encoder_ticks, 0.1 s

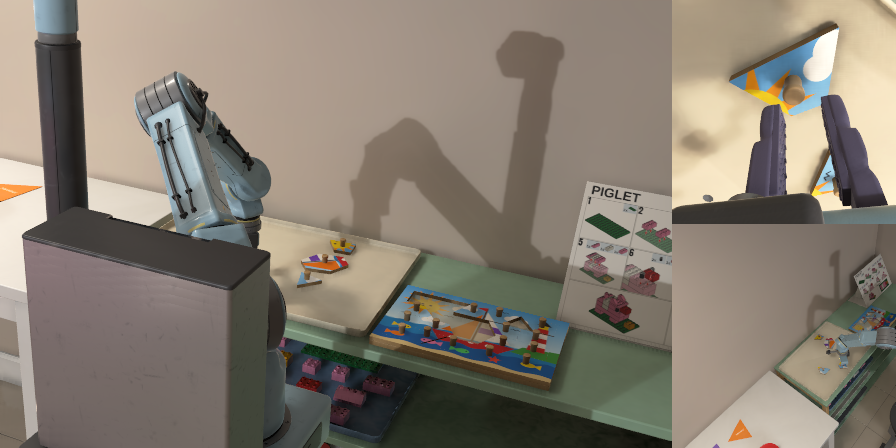R joints -50 57 -38 94 32 54 111, 559 241 51, -1 0 -100, -71 71 0, 22. Torso joints 499. Base. Camera -910 -489 859, 87 31 -39, 37 -93 7
1482,2693,1611,3121,2408,2665,3314,22,499,0,0,2048

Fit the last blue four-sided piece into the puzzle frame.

1488,2704,1621,3127,2426,2644,3307,22,499,0,0,2048
